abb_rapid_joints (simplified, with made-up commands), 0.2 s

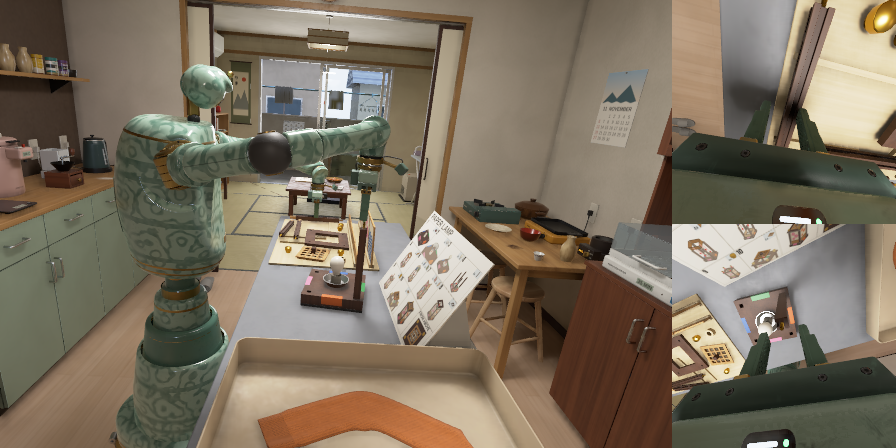R joints 116 47 -100 79 -119 122 7, 536 -329 1130, -2 1 -100, -30 -95 0, 40. L joints 88 54 -103 57 -106 84 -32, 539 486 888, 1 -2 -100, -18 -98 2, 36. Torso joints 342. Base. Camera 253 -1278 1405, 20 93 -30, 98 -19 7
T_ROB_R: MoveAbsJ [116.3,47.1,-99.6,78.5,-119.0,121.5,7.0], v10, fine, tool0;
T_ROB_R: g_MoveTo 40.3;
T_ROB_L: MoveAbsJ [88.2,53.9,-102.5,57.3,-106.4,83.9,-31.9], v10, fine, tool0;
T_ROB_L: g_MoveTo 36.5;
Set_torso [342.0];
Set_base [0.0,0.0,0.0];

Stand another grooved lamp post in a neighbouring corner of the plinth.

T_ROB_R: MoveAbsJ [116.4,46.3,-99.8,77.6,-119.1,121.8,6.7], v20, fine, tool0;
T_ROB_L: MoveAbsJ [86.3,52.6,-102.6,55.7,-106.5,82.0,-31.2], v40, fine, tool0;
T_ROB_L: g_MoveTo 36.2;
Set_torso [340.9];
Set_base [0.0,-0.1,0.0];
